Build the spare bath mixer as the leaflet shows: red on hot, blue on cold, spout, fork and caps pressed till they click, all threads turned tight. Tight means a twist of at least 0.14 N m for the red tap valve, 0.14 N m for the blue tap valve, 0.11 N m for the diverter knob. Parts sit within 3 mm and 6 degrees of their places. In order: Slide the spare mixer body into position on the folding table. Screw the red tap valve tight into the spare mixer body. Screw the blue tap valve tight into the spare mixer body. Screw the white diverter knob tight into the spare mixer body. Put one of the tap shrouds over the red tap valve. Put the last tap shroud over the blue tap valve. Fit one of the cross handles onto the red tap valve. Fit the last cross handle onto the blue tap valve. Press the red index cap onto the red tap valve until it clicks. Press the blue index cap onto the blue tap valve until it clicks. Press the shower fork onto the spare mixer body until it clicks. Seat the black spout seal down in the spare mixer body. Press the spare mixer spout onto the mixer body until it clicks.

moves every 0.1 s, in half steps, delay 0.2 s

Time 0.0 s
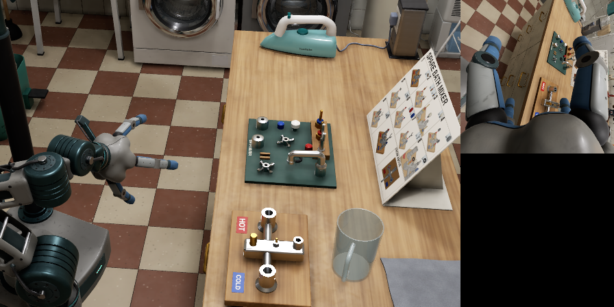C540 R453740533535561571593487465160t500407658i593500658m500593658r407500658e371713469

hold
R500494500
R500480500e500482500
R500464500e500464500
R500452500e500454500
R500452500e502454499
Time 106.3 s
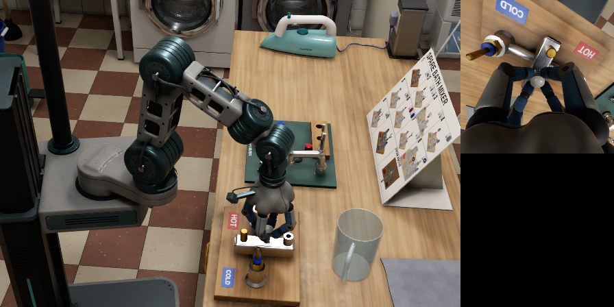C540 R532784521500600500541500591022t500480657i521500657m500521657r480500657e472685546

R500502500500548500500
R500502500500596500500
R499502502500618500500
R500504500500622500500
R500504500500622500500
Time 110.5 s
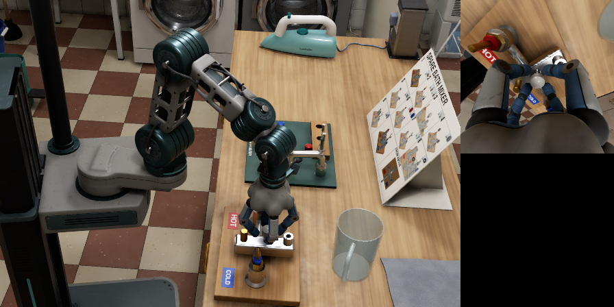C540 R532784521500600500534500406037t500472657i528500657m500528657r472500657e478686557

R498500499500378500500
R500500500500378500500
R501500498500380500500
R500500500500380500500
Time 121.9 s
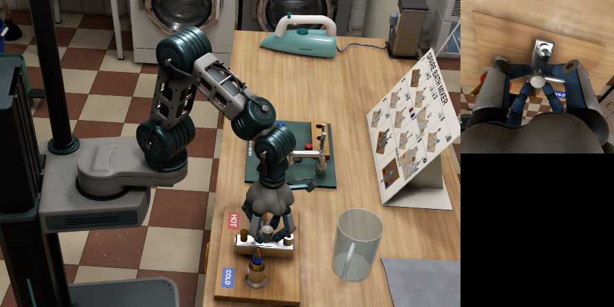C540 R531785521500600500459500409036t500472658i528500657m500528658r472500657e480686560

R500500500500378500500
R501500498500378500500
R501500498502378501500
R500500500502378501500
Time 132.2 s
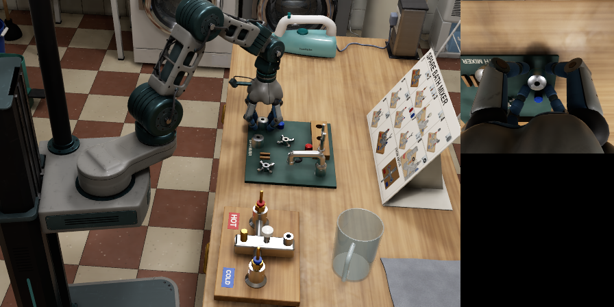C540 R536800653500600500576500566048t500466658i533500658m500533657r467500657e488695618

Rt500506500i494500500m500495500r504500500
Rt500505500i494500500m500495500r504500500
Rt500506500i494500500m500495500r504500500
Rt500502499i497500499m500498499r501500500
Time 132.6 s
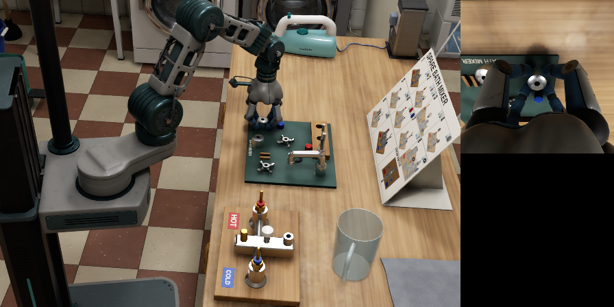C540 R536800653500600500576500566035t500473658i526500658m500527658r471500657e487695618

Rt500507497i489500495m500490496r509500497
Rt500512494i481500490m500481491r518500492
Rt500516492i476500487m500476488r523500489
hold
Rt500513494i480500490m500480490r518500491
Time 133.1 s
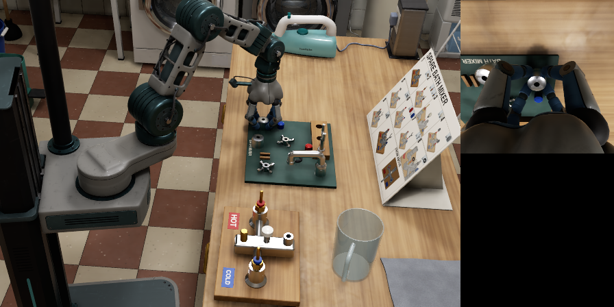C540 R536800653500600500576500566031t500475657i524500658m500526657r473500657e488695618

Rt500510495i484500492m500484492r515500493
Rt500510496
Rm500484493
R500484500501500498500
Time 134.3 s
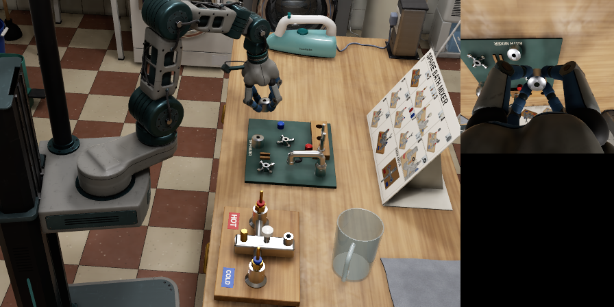C540 R535772640525596507572476565031t500475657i524500657m500525657r474500657e462684597

R493456385507500471500
R495472379504500480500
R494486375500502492500
R491494376498502499500
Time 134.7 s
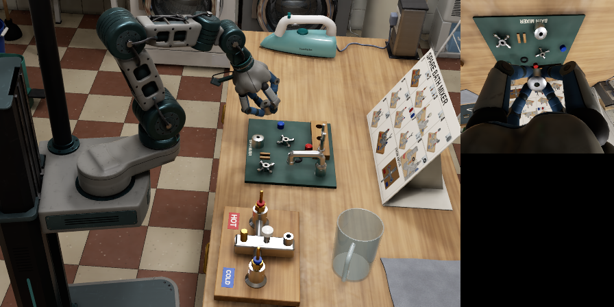C540 R534762616546588513565456563031t500475657i524500657m500525657r474500657e439690581

R489498376
R489498376497502503500
R487500377494502507500
R486500379493500517500
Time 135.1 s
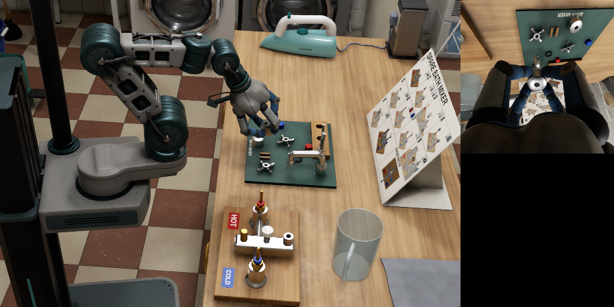C540 R533761589547588512565457562031t500475657i524500657m500525657r474500657e431695576

R486498379491500529500
R489498384491502537500
R491500397490502541500
R494506410491502543500
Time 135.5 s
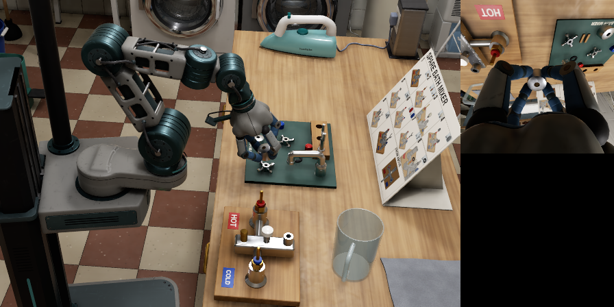C540 R530761563530595506572473564031t500475657i524500657m500525657r474500657e440691572

R497516420492502541500
R499524439495500532500
R498532470497500518500
R498528491
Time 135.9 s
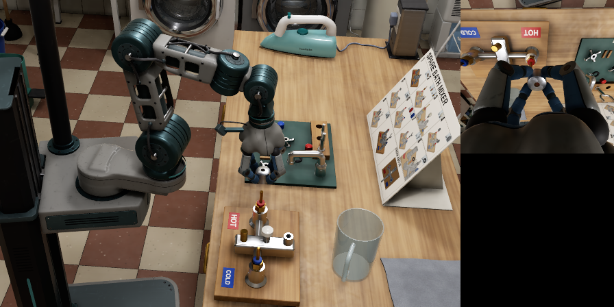C540 R528764546503600501576497565031t500475657i524500657m500525657r474500657e458685565

hold
R501504502t500512495i480500490m500481491r518500491
Rt500510496i484500492m500484492r515500493
hold
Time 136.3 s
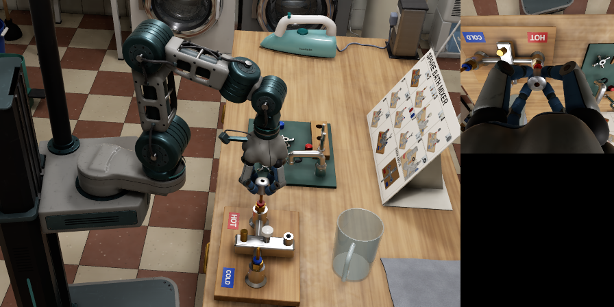C540 R528768545500600500576500565031t500475657i524500657m500525657r474500657e461685564

hold
Rt500510496m500484493
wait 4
R500504500
R500508500
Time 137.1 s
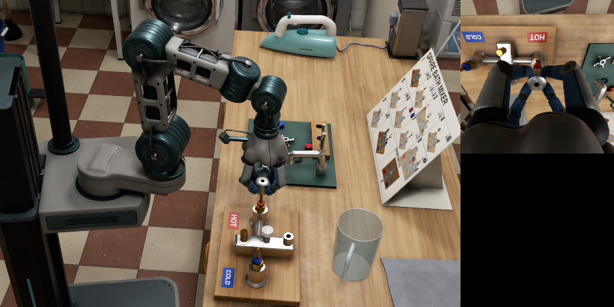C540 R528768545500600500576500565031t500475657i524500657m500526657r474500657e461685564

R500512500
R500512500
R500512500
R498510499
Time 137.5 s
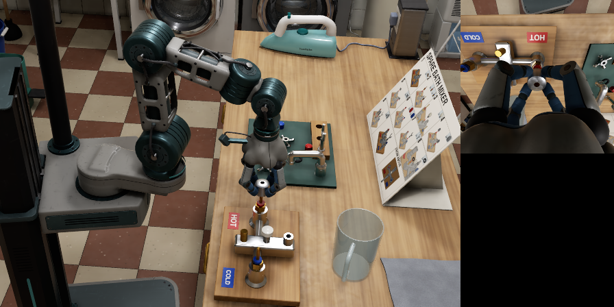C540 R528770545500600500576500565031t500475657i524500657m500526657r474500657e462685564

R498510499
R500510500
R500512500
R499512502
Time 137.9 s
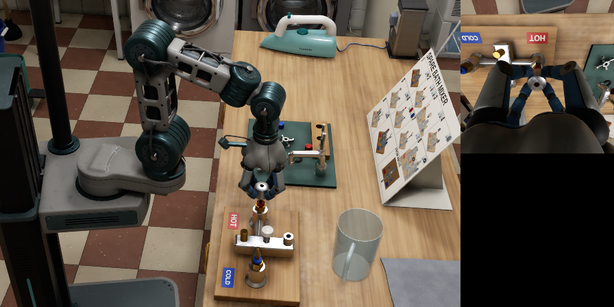C540 R528772545500600500576500565031t500475657i524500657m500526657r474500657e462684564

R500512500
R500510500
R500510500
R500510500
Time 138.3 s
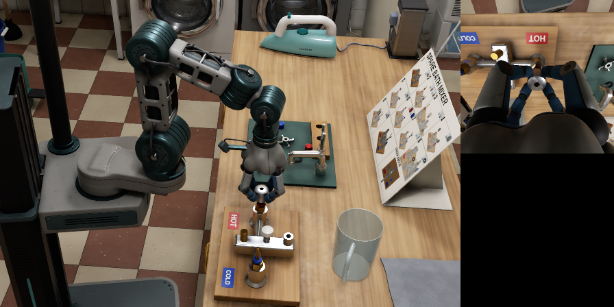C540 R528775545500600500576500565031t500475657i524500657m500526657r474500657e463684564

R500512500
R500512500
R500512500
R500510500
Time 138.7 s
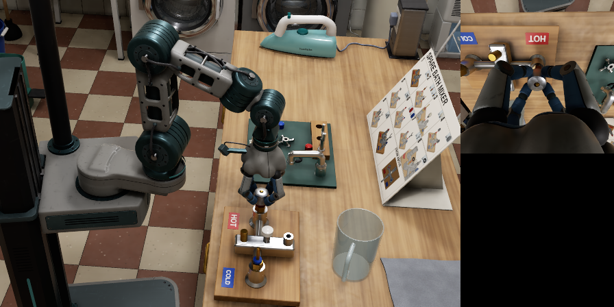C540 R528778545500600500576500565031t500475657i524500657m500526657r474500657e464684563

R500510500
R500512500
R500512500
R500510500
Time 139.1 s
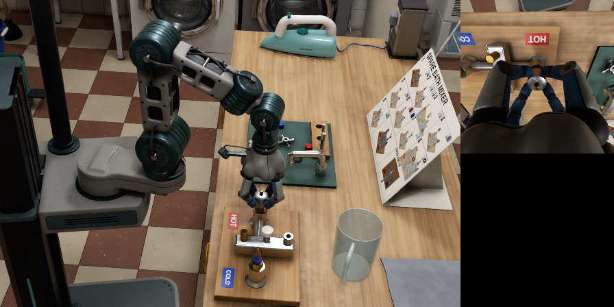C540 R528780545500600500576500565031t500475657i524500657m500526657r474500657e465684563

R500510500
R500512500
R500512500
R500510500
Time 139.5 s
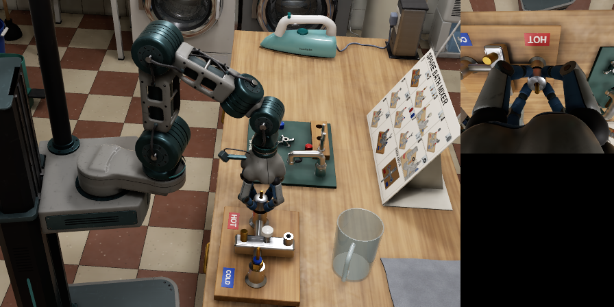C540 R528783545500600500576500565031t500475657i524500657m500526657r474500657e466684563

R500510500
R500508500
hold
Rr516500492
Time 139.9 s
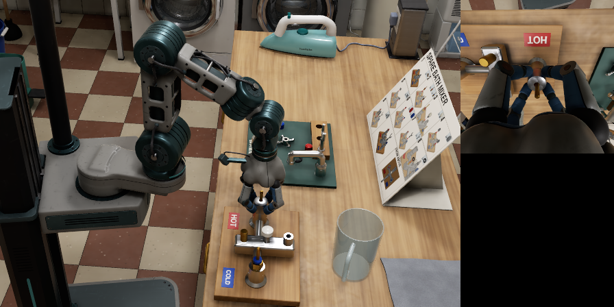C540 R528785545500600500576500565031t500475657i524500657m500526657r474500657e467684562

Rr516500493
Rt500508497i485500494m500485494r514500494
Rt500504499i493500498m500493498r507500498
R500500500t500499500i501500500m500501500r499500500
R500498500t500497500i502500500m500503500r497500500
R500498500t500496500i504500500m500504500r496500500
R500480500t500494500i507500500m500505500r494500500
R500452500t500497500i504500499m500502500r497500500
R501434517498498493500t500496500i505500499m500503500r498500500
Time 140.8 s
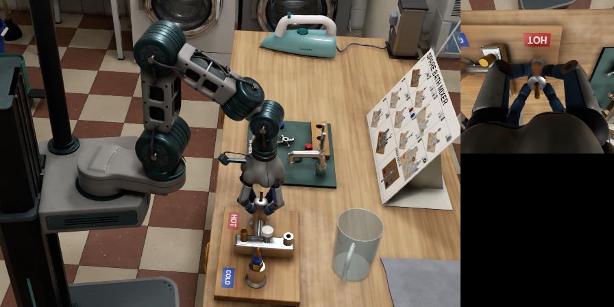C540 R528783545500600500576500565040t500470657i528500658m500530657r469500657e466684563

R501428540496498484500i503500500m500502500r499500500
R504444570495494474500
R507472594496490465500
R511492610499488462500m500501500
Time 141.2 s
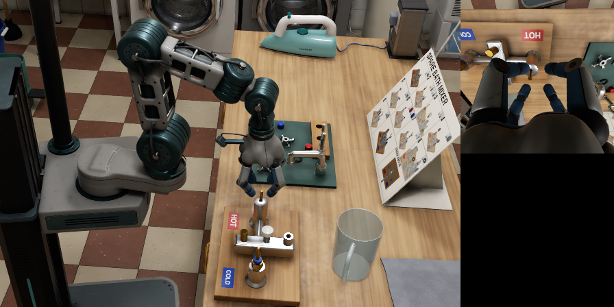C540 R529769553512599498574493566047t500467657i533500657m500533657r467500657e453686568

R513498617502486465500
R512500619506482475500
R512500621507480483500
R507500621506480495500
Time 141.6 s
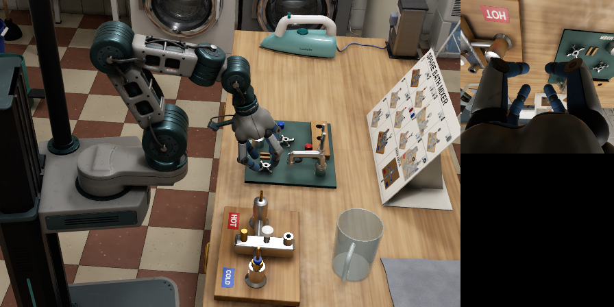C540 R531768577535594502563475573048t500466657i533500658m500533658r467500657e438691572

R504500620505480506500
R503504622501482519500
R502508620498482529500
R501526615494484534500
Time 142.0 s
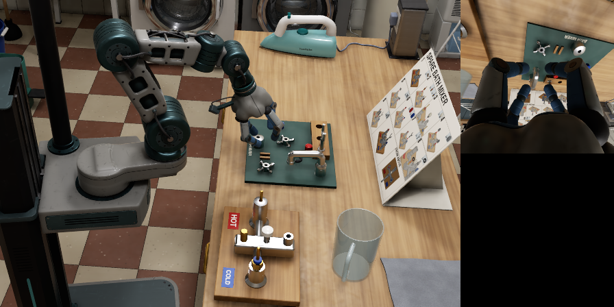C540 R532768603531595508553475581048t500466657i533500658m500534658r467500657e445688576

R501546607489488536500
R503564587488492532500
R504572562491494522500
R503566532497496511500
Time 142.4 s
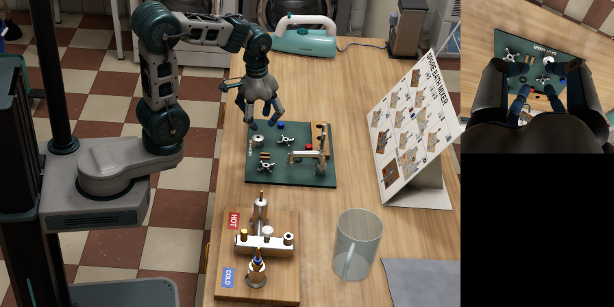C540 R531777626506600502550495587048t500466657i533500658m500534658r467500657e469685591

R500552513498498506500
R499532504
hold
hold
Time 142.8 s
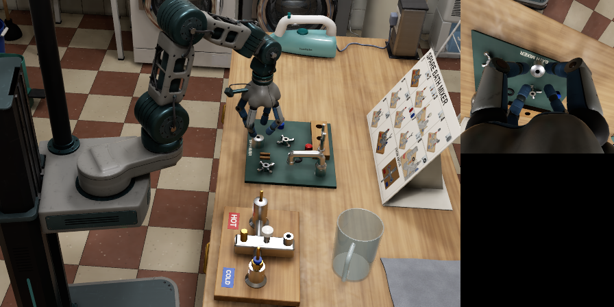C540 R531789630499600499548501588048t500466657i533500658m500534658r467500657e478687599

hold
hold
R502518499
R503534497
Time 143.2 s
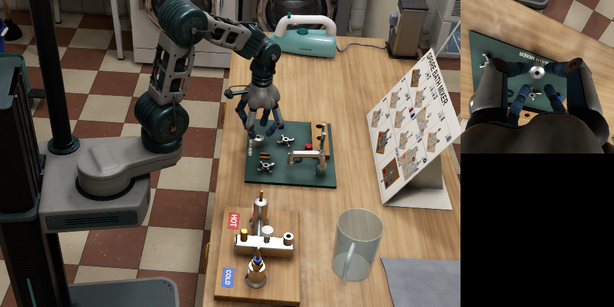C540 R531789630500600500548500588048t500466657i533500658m500534658r467500657e478686598

R502540499
R502536501
R500532500
R500526500
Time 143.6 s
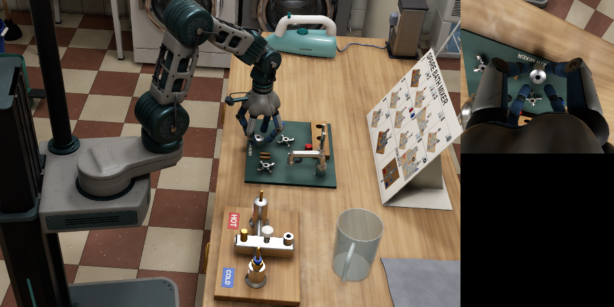C540 R531796630500600500548500588048t500466657i533500658m500534658r467500657e482688601

hold
R500504500
hold
Rt500505500i495500500m500495500r504500500
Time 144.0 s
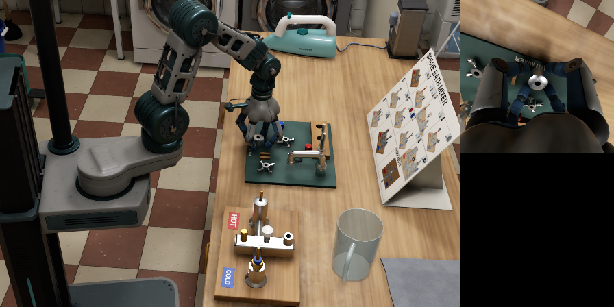C540 R531800630500600500548500588048t500466657i533500658m500534658r467500657e484689602

hold
Rt500505500i495500500m500495500r504500500
Rt500505500i495500500m500495500r504500500
Rt500505500i495500500m500495500r504500500
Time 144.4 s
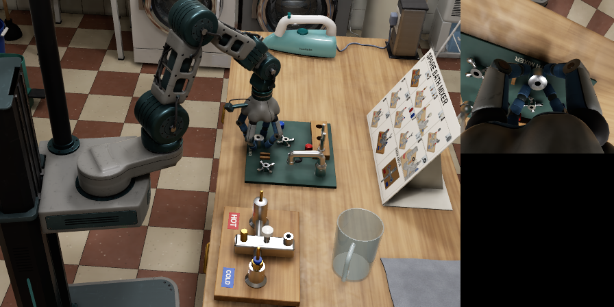C540 R531800630500600500548500588039t500471657i529500658m500529658r470500657e484689602

Rt500505500i494500500m500495500r504500500
Rt500499500i500500499m500500499r504500501
Rt500503499i495500498m500495498r503500499
Rt500509496i486500494m500486494r511500495
Rt500515493i478500490m500478490r518500490
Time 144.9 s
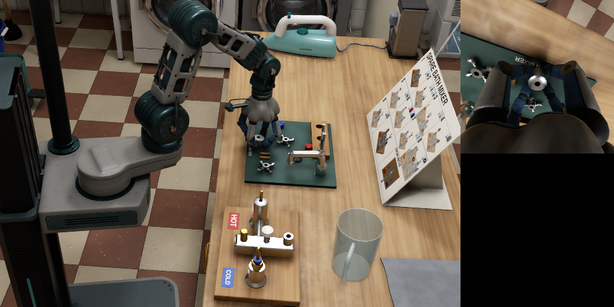C540 R531800630500600500548500588035t500473658i527500658m500527658r474500658e484689602

Rt500512495i482500492m500483493r515500493
hold
Rr514500494
hold
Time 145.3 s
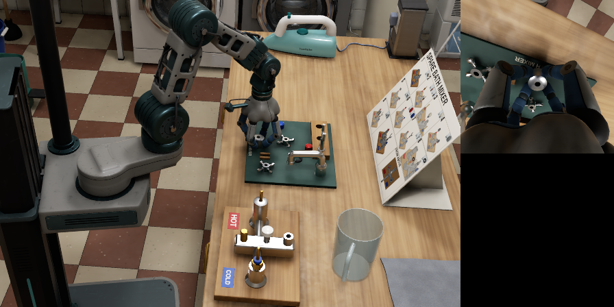C540 R531800630500600500548500588031t500475657i525500658m500526657r475500657e484689602

hold
R499470496501502498500
R498436491501502496500
R498410479502502488500
R497398461502500480500i482500492m500482492r515500493
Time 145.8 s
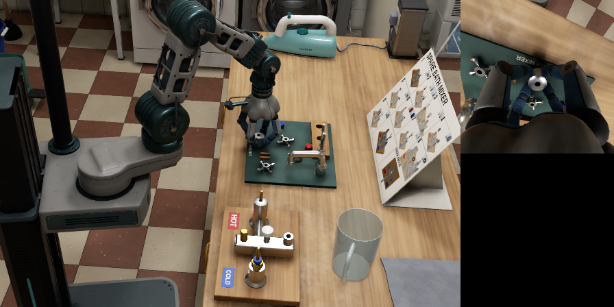C540 R531794629501600500549499587031t500475657i525500658m500526657r475500657e480687599

R499398441501502469500t500513494i480500490m500480490r517500491e387488437
R504406424501504461500t500514493i477500489m500478489r520500490
R514422410503506457500t500515493i476500488m500477489
R524436399502508459500r520500490
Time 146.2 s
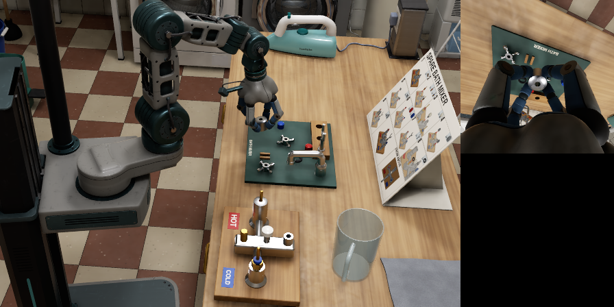C540 R532773618523597502549486586031t500476657i525500657m500525657r475500656e458685585

R533454389500510466500
R539470384499510475500
R540484380498510485500
R535492377498512493500t500513494i479500489m501479490r518500491
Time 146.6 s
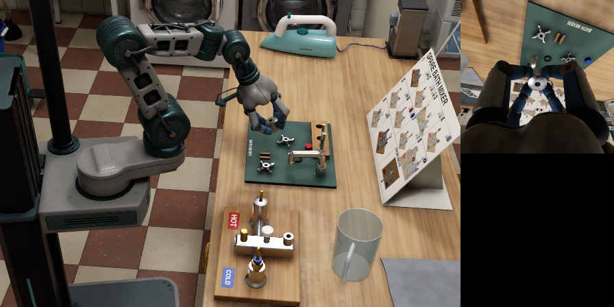C540 R540762596547588502549473583031t500476657i525500657m500525657r475500656e442689574

R525498374499512498500t500512495i481500491m501481491r516500493
R515500373501510498500t500510496i483500493m501483493r514500494
R499500370500510500500t500511496i482500492m501482492r515500493
R486498373498512499500m501482492
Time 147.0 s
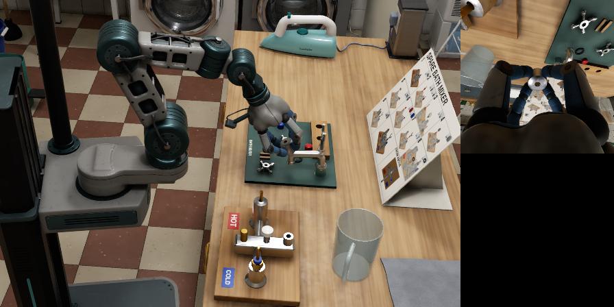C540 R546761569550587498554471579031t500475657i525500657m500526657r475500657e443689570

R472498377498512499500t500511496i483500492m501483493r514500494
R461500380499512502500t500511495i482500491m501482492r515500493
R450500381501512504500i483500493m501483493r514500494
R445500385502510509500m501483493
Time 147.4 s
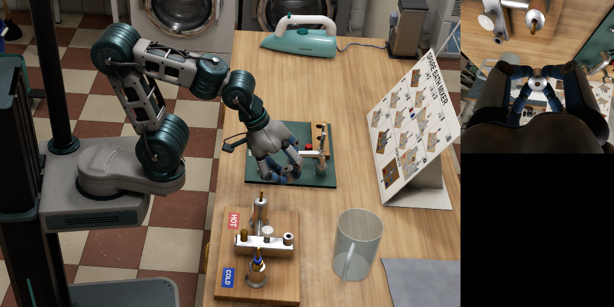C540 R541761542549587493561472574031t500475657i525500657m500526657r475500657e442689566

R444498387504510522500m501483493
R447498390507510533500t500512495i480500491m501481491r516500493
R459500400509508540500t500513494i478500489m501478489r518500491
R471502410510508543500t500515493i476500488m501476488r521500490
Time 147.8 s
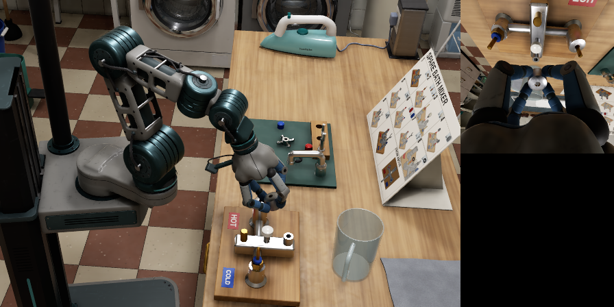C540 R530761518535593492569479569031t500475657i525500658m500526658r475500657e447687559

R483510418510506543500m501477488
R490520428511504541500m501477489
R497530455506502527500m501477489
R501534484503502511500
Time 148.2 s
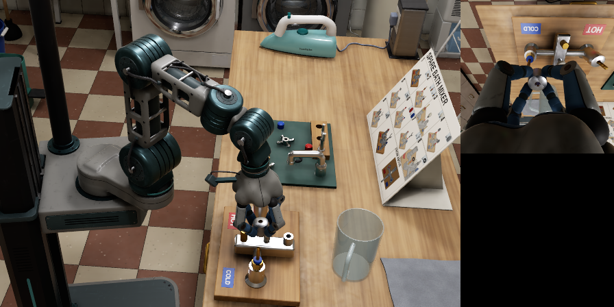C540 R524763500505600499576497565031t500476657i525500658m500525657r475500657e465684544

R502522501
R501508502498500501500
Rt500510496i483500492m501483493r514500494
Rm501483493
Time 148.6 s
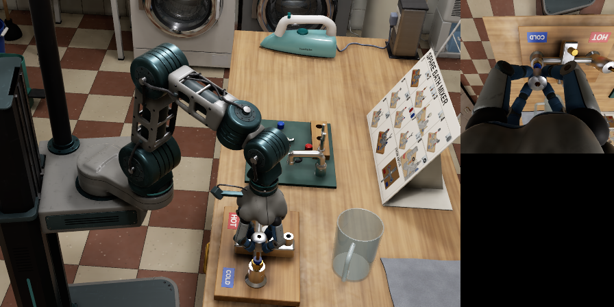C540 R524768497500600500576500565031t500476657i525500658m500525657r475500657e469685540

Rm501483493
Rm501483492
Rm501483492
Rm501483492
Rm501483493
R500500500m501483493
R498502499m501483493
R498508499m501483492
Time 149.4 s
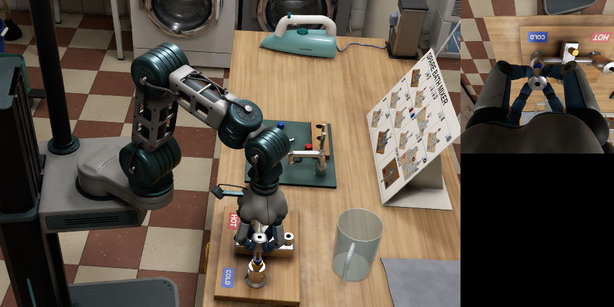C540 R524768498500600500576500565031t500475657i525500658m500526658r475500657e469685541

R500510500m501483492
R499512502m501483492
R499512502m502483493
R500510500m502483493
